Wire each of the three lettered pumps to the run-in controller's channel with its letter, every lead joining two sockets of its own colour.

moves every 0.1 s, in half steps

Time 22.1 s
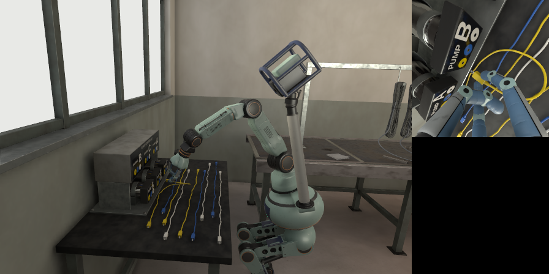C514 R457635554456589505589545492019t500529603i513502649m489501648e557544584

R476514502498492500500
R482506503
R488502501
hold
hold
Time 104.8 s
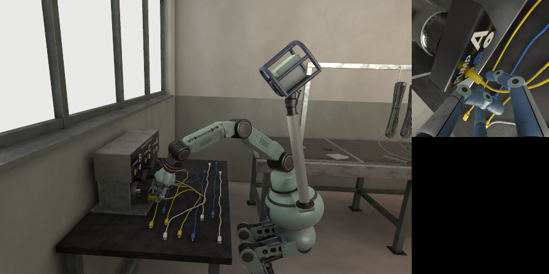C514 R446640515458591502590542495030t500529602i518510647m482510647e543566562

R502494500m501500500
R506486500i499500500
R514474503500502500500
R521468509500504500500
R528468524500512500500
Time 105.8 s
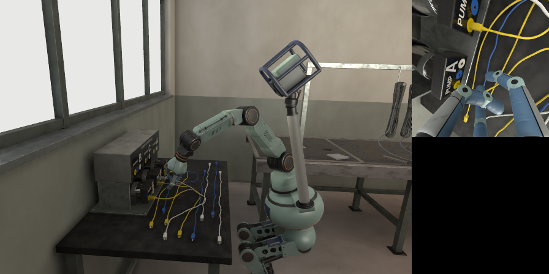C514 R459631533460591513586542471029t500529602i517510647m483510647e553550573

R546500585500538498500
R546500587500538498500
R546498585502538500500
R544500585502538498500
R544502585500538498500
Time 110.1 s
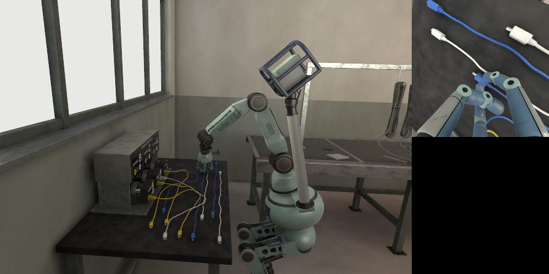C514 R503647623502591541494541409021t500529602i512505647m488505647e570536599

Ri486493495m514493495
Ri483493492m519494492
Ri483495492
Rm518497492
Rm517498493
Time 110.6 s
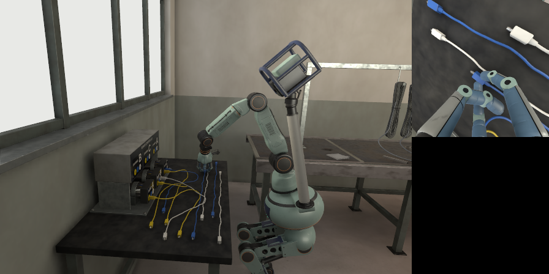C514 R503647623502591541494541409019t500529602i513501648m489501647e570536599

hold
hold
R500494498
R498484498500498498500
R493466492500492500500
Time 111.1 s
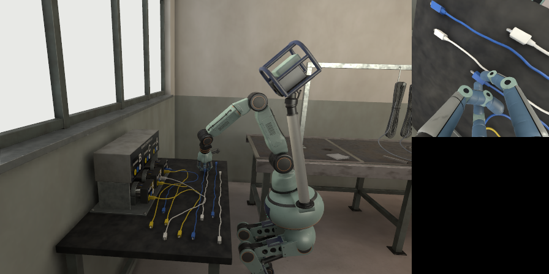C514 R502645623503591541495541409019t500529602i513501648m489501648e570535599

R485450487500486500500
R476432477500480500500
R466422468500472500500
R459420459500468500500
R455422449500466500500
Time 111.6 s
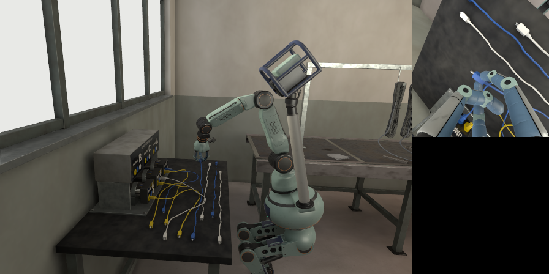C514 R494625614493591540517541410019t500529602i513501648m489501648e577532598

R450426443500466500500
R448432439500464500500
R451446431500464500500
R457464423500464500500
R462482412500464502500
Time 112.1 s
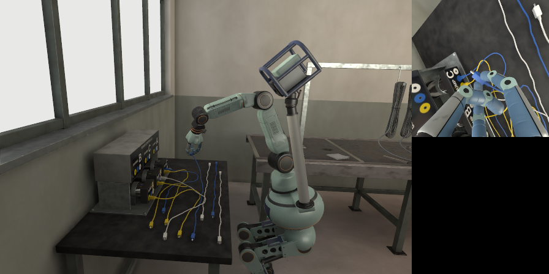C514 R480611595480591536546541421019t500529602i513501648m489501648e575533595

R470496404500464502500
R473502398500466500500
R473506396498466500500
R473510396498464502500
R473512398500464502500
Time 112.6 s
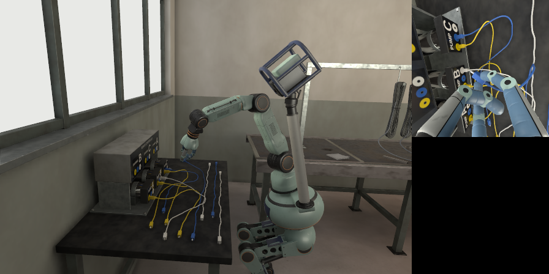C514 R472612567469591528568542440019t500529602i513501648m489501648e569536589

R471520400500464500500
R471528402498464500500
R470538404498464502500
R470546408498464502500
R470550410498464500500
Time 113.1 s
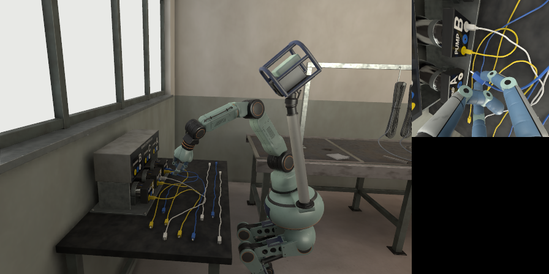C514 R464622541462591516584541466019t500529602i513501648m489501648e560543579

R468550412498464500500
R467552422500466502500
R466550436500468502500
R463546458498474502500
R465540480498480502500
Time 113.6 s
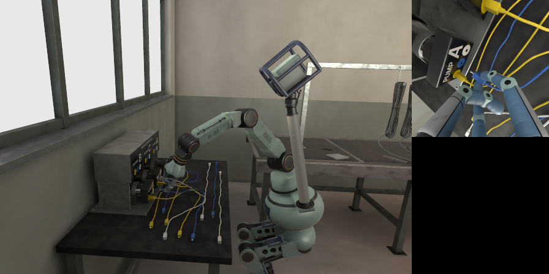C514 R455635524459591505590542490019t500529602i513501648m489501648e551554569

R468528494498488502500
R472514500498494500500
R482508503
R488502503
R494500500500500502500
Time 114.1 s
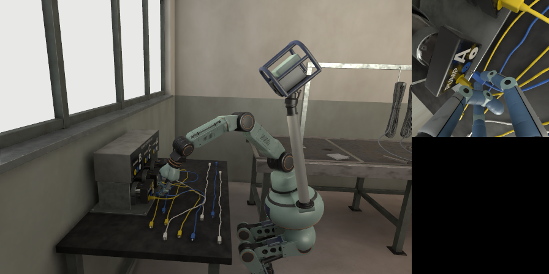C514 R450638523458591502591542494019t500529602i513501648m489501648e546558568

hold
hold
hold
hold
R496500500500498498500
R490502499500496496500
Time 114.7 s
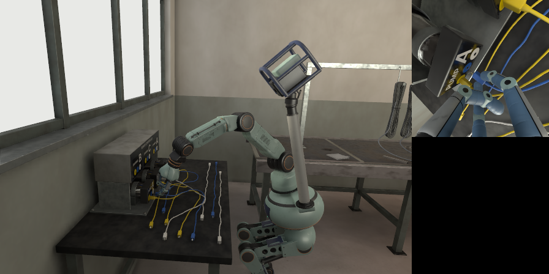C514 R449638523459591502591541495019t500529602i513501648m489501648e546559568

R486502499500496496500
R484502501
R486500503500500498500
R486498501
R484496501
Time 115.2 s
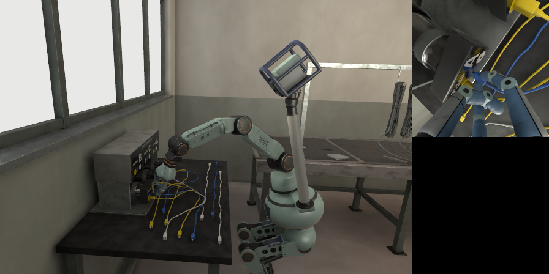C514 R446638523461592501592539496019t500529602i513503648m489502648e543563567

R484500501
hold
R494502500
R498502500
R502504500
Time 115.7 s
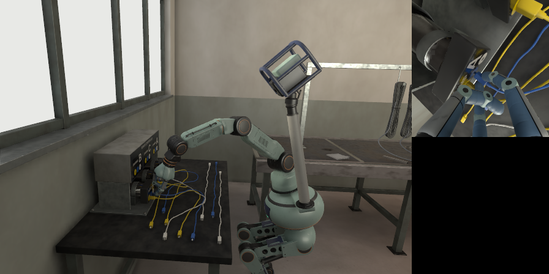C514 R445638523461592501592539496020t500529602i513504648m489504649e542564567

R502504500
hold
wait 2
Ri503502500m497502500
Ri507504500m490506500
Ri509506500m489507499
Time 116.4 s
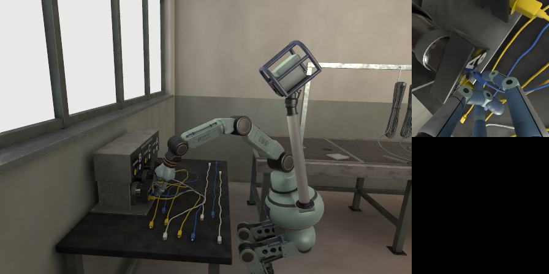C514 R445638523461592501592539496023t500529602i515505648m487505648e543563567

Rm489507500
Ri500500501m490504502
Ri496498500m494500503
Ri495497500m502494503
Rm508489501
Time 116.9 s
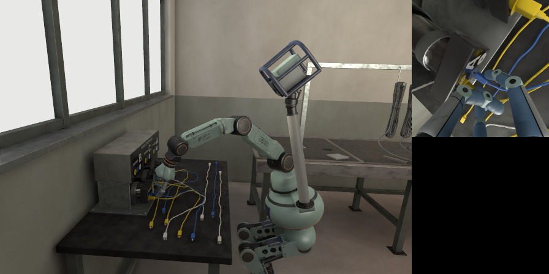C514 R445638524461592501592539496030t500529602i518507648m480510649e543563567

Rm507488500
Rm510486497
Rm506490496
Rm500501498
R502500502i499499500m494512500
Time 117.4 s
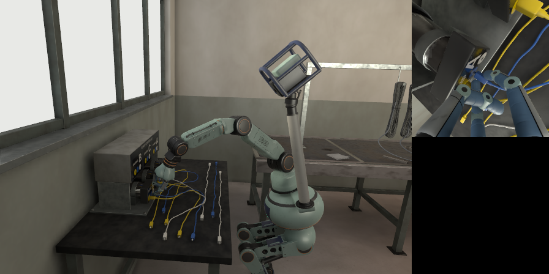C514 R445638523461592501592539496022t500529602i517506648m490495647e543563567

R506502504503502508500m496517500
R512504503503502514500m493515501
R518508501501502520500m497503501
R518510503501504522500i500502499m498498500
R516510501501502518500i501503499
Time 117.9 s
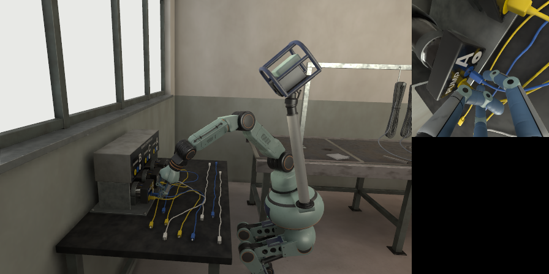C514 R448640524449586504586552495027t500529602i516505648m483509648e548557569

R510508501501502512500i501504499m500500499
R506506502i501503499m500501499
hold
hold
hold
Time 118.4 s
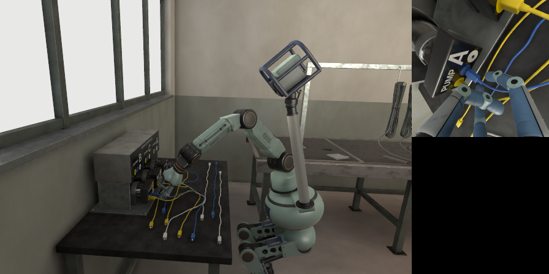C514 R449641524444583504583556495028t500529602i516509647m484508647e549555569

Ri491495500m509496500
Ri487493497m512494497
hold
Rm507496497
Ri490495495m511495495
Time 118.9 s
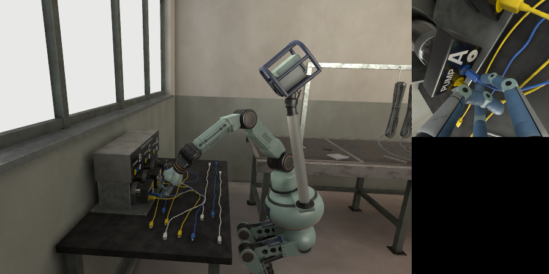C514 R450641524444583504583556495016t500529602i509504646m491504646e549555569

Ri486493493m516494492
Ri482492491m520493490
Ri480493490m521493489
Ri478494487m523494487
Ri475494484m525494484
hold
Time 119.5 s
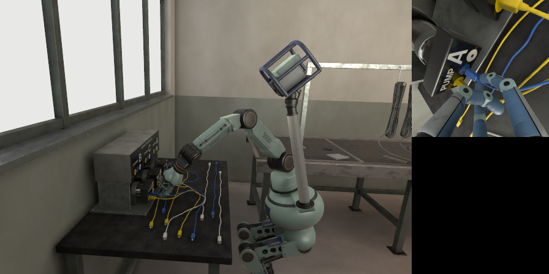C514 R450641524444583504583556495014t500529602i508502647m493502646e550555569

hold
R494500498
R490498499
R486498497
R482498497i494499497m504499497
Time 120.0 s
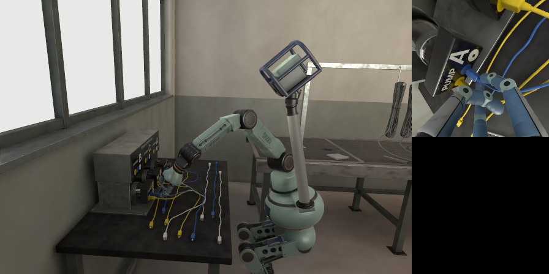C514 R449640524445583504583556495014t500529602i508504647m494504646e549556569

R476498500i490498494m506497495
R474498502i486495491m508494493
R476498502i483489488m511489490
R474498502i482483485m515483487
R480500503500498498500i484480485m516481487
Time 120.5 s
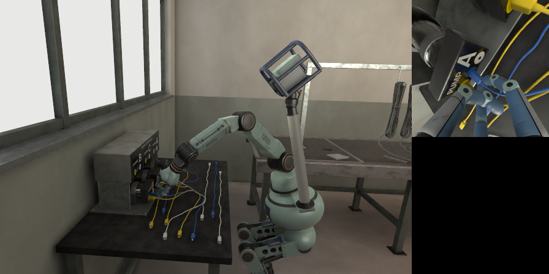C514 R446640523445583505583555495018t500529602i507509646m492508645e547558568

R484498503498498496500
R486498503497500490500
R490498501499502484500
R490498501499500484500
R492496501499500488500
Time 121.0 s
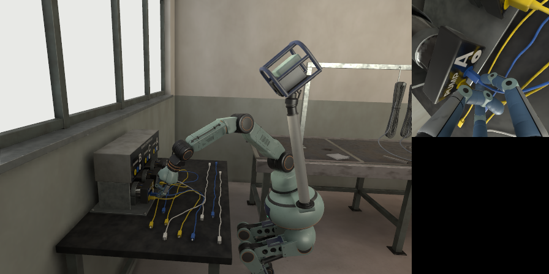C514 R447641523455589504589545494014t500529602i509503645m493503644e545561567

R492496503500500494500
hold
hold
Ri508505500m491505501
Ri510506499m490506499
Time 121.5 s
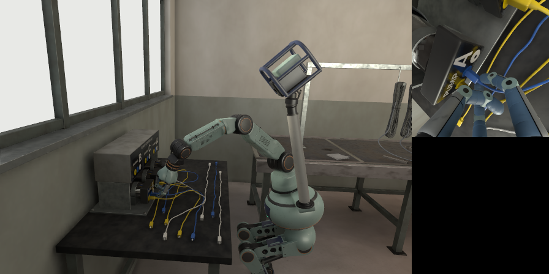C514 R447640523458591504591542494017t500529602i510504644m491503644e544562567

Ri511506499m489506499
R496500500i511505498m489505498
Ri505503501m492504502
Ri500501503m497503504
Ri496500503m502501504
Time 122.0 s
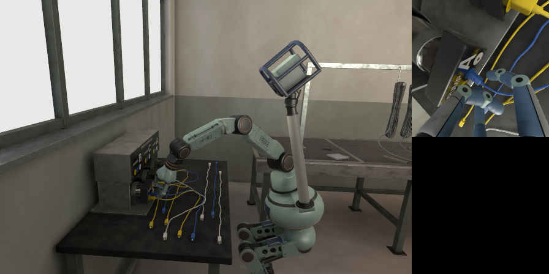C514 R446640524458591503590542494031t500529602i521509645m483508644e544562567

Rm506500503
Rm506500503
Rm500501502
Ri499500501m497501501
Rm496501500
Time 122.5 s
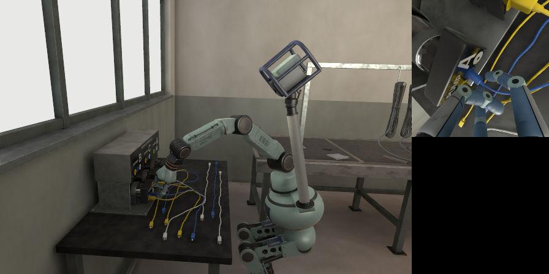C514 R446640524458591503590542494027t500529602i517509646m485509647e544562567

hold
R502498500i500501500
R504490500m498501500
R510480501m499501500
R516470505500502500500
R525468518500506500500
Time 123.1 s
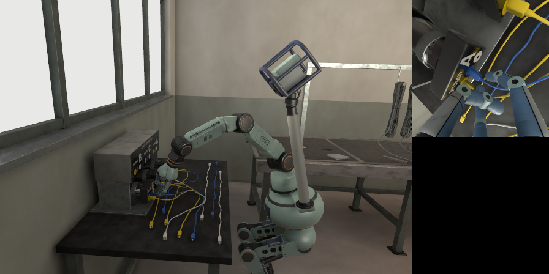C514 R448636524458591504590543494029t500529602i517510646m484510647e546559568

R533470538500514500500
R538478562500522498500
R543488581500528498500
R544496593500532498500
R546498597500534498500
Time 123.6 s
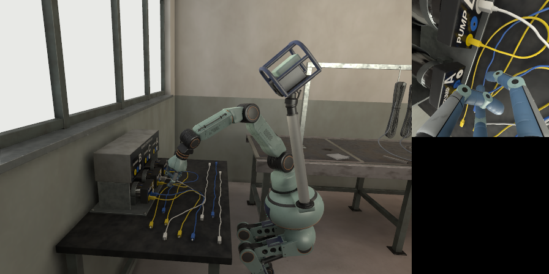C514 R459631542459591512587542475029t500529602i517510646m484510647e555547577

R544498597500534498500
R544498597500536498500
R545498599500536498500
R546500597502534500500
R547500599502534500500
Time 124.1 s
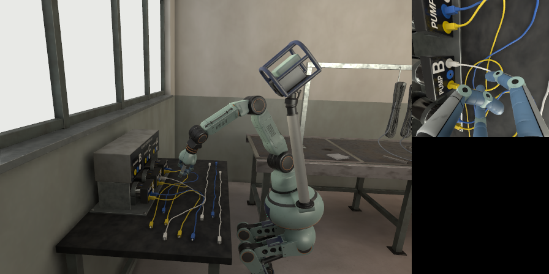C514 R471631569465591523575542448029t500529602i517510646m484510647e565538588

R547500599500536498500
R545502599500536498500
R544504597500534498500
R544504597502534498500
R547504599502536498500
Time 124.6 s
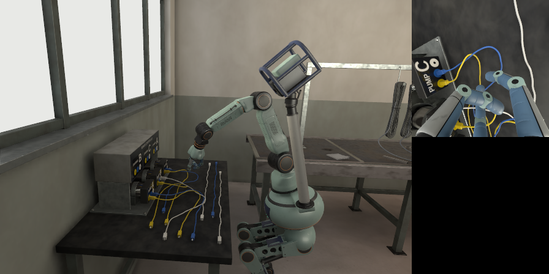C514 R484632596475591533554541427029t500529602i517510646m484510647e574533595

R546504597500534498500
R544504597500534500500
R544504597502534500500
R546504597502534498500
R547504599500536498500
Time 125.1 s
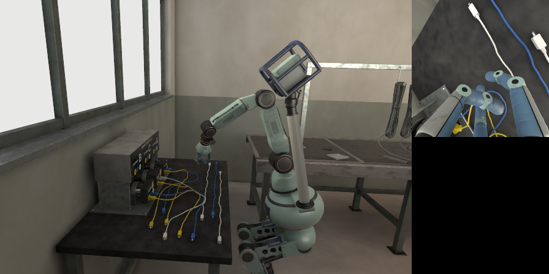C514 R497633622487591538529541413029t500529602i517510646m484510647e580531599

R545502599500536500500
R544506595500534500500
R540510588502532500500
R531516570502528498500
R523522551502524498500
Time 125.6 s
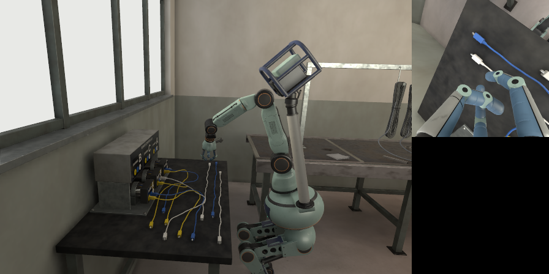C514 R509635646499592540501540408029t500529602i517510646m484510647e580531601

R512522527502516500500
R505520512500510500500
R500514502500506500500
hold
hold
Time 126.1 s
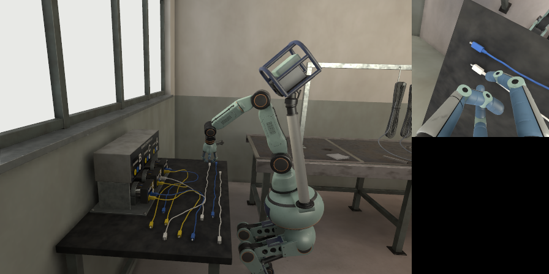C514 R510639650503592540493540409029t500529602i517510646m484510647e577533603

hold
hold
hold
R503506508500498500500
R503514518
R504522526500496500500
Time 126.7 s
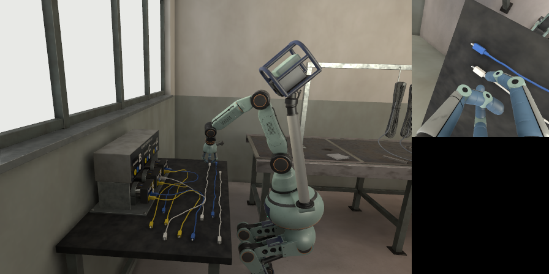C514 R511641652503592540494540409029t500529602i517510646m484510647e576533603

R504526528
R501524520502498500500
R501520510
R500514504
R500508504
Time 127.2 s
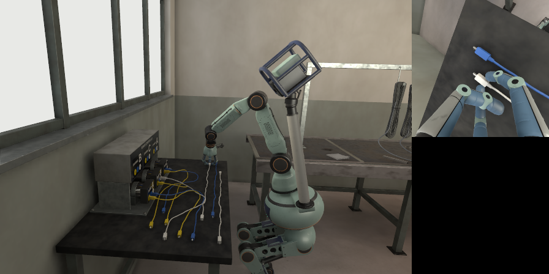C514 R511647656502591541495541409029t500529602i517510646m484510647e573534605

hold
hold
hold
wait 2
Ri487492497m513493497
hold
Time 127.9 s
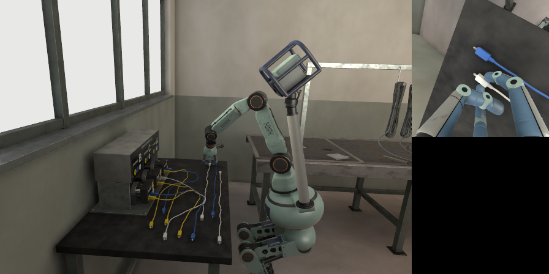C514 R511647656502591541495541409023t500529602i513507646m487507647e572535605

hold
Ri484494495m515493494
Ri482496494m519493492
Ri481497494
Ri482499493m519496492
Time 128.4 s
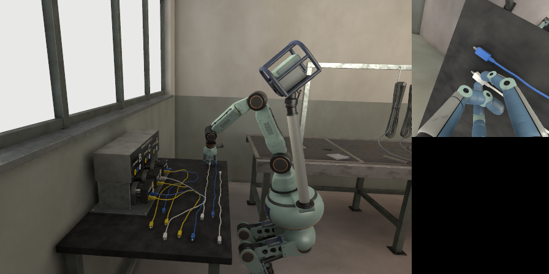C514 R511647656502591541495541409019t500529602i512502649m488502648e572535605

hold
Ri481498492
hold
hold
R500494500500498500500
R498486498
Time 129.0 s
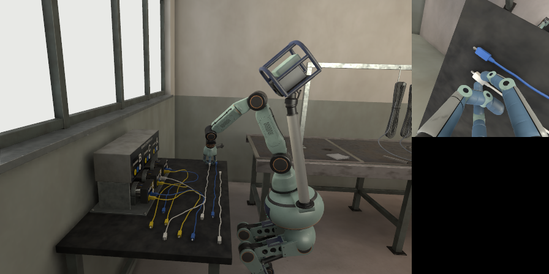C514 R511646656502591541496541409019t500529602i512502649m488502649e573534605

R494472494500492498500
R487462491500486498500
R479452485500478498500
R469444480502470496500
R464444474502464494500
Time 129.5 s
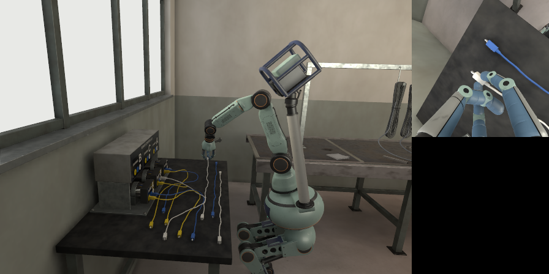C514 R506635653497591541511541410019t500529602i512502649m488502649e578532603

R460448473502462496500
R458452471502462496500
R454454469504462496500
R454456469504464496500
R456458469502464498500
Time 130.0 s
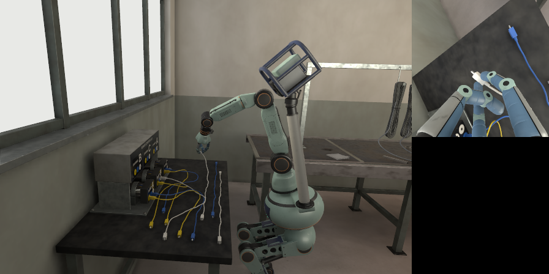C514 R494622645487590541544542420019t500529602i512502649m488502649e580531601

R455466463502464498500
R455476457504462498500
R457490451504462498500
R457500449504464498500
R458512447504464498500
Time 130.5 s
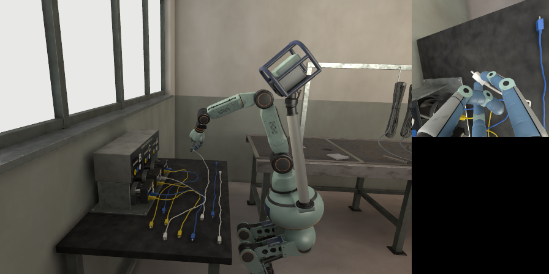C514 R482617633476590537569543441019t500529602i512502649m488502649e579532600

R458520445504462498500
R460526446504462500500
R461530448504462500500
R461536452504462500500
R461538454504464500500
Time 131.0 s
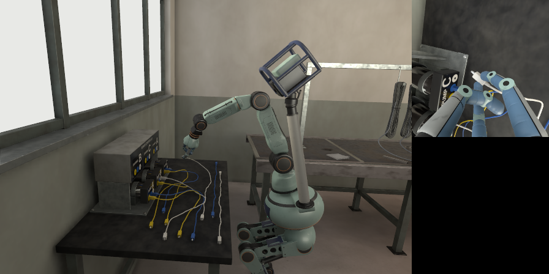C514 R471624619465589531585543471019t500529602i512502649m488502649e572534599

R463542458506464500500
R462542466506464502500
R463540478504468502500
R463536488502472502500
R468526496500482502500
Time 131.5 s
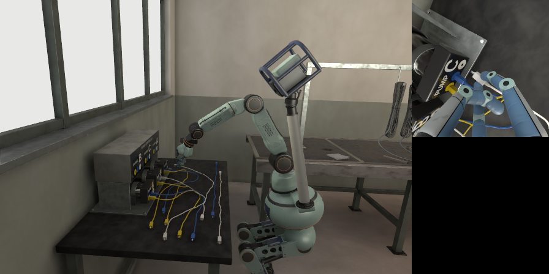C514 R460635611457588523590544500019t500529602i512502649m488502649e564539598

R474516500500490500500
R482508501
R488502501
R496500500500500502500
hold
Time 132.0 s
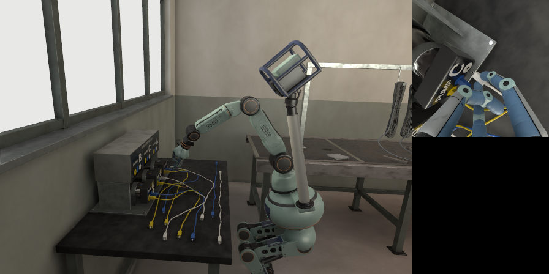C514 R456637611456587521590544504019t500529602i512502649m488502649e560541599

hold
hold
hold
R494500502500500498500
R488502503500498498500
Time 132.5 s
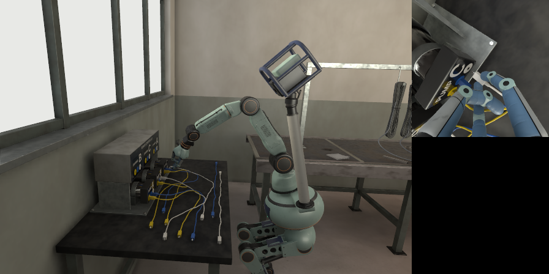C514 R455637611456588521590544504019t500529602i512502649m488502649e560541599

R486502501500498498500
R486500501
R486498501
R486498501
R486498501
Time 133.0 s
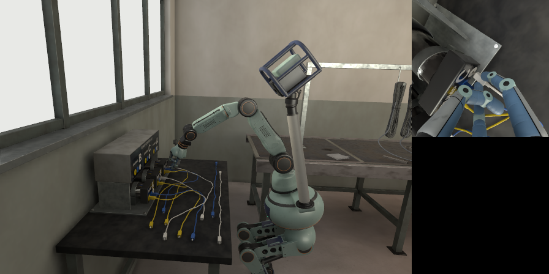C514 R452637611457588520590543505019t500529602i511504649m488503649e557543599

R484498501
hold
R492502501
R498504500
R502504500
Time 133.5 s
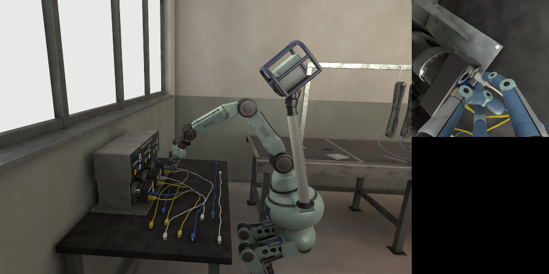C514 R451637611457588520590543505020t500529602i511505650m488505649e556544599

hold
hold
R498502500
hold
Ri503502500m498502500
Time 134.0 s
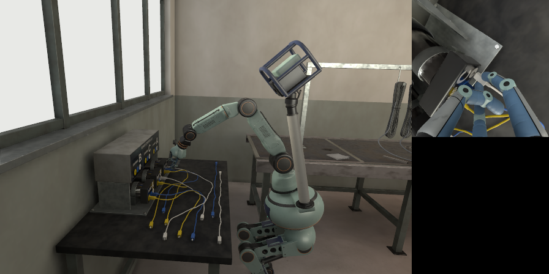C514 R451638611457588520590543505020t500529602i511505650m488504649e556544599

Ri507504500m493504500
Ri510506500m490506500
Rm490505500
Ri500500501
Ri496498501m495502503
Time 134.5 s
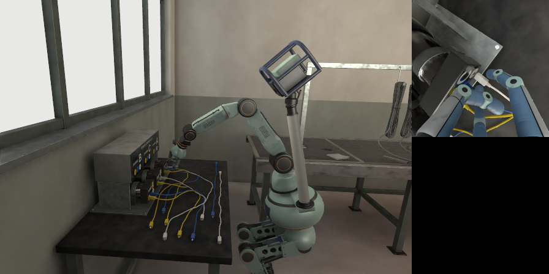C514 R451637612457588520590543505032t500529602i520509650m481508648e556544599

Ri494497500m501498503
R500502500502500500500m508494501
Rm510492500
Rm510493499
Ri500500499m501501498
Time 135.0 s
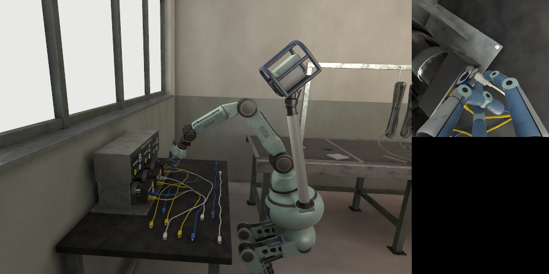C514 R451638611457588521590543506022t500529602i515507650m488503651e556544599

Rm492508499
Ri500501498m492511500
Ri500502498m491510499
R506500502500502504500i500501500m499501499
R512504503501502510500m502495498
